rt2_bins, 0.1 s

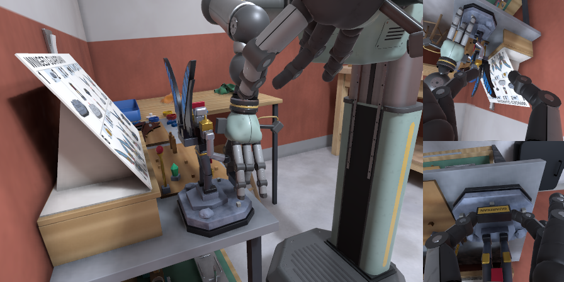R 498 152 66, 17 1 -98, 2 100 2, 44, tips 0 -31 144, 23 85 143, 0 31 146, -23 78 145. L 547 370 303, 26 -61 -75, 92 40 -1, 44, tips 0 32 145, 23 -103 129, 0 -30 147, -23 -102 129. Base. Camera 706 629 345, -29 -89 -34, -94 34 -8

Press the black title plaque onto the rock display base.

0 128 128 126 129 128 129 195 128 128 128 128 128 128 128 128 128 128 128 128 128 128 128 128 128 128 167 128 128 128 128 128 128 128 128 128 128 128 128 128 128 128
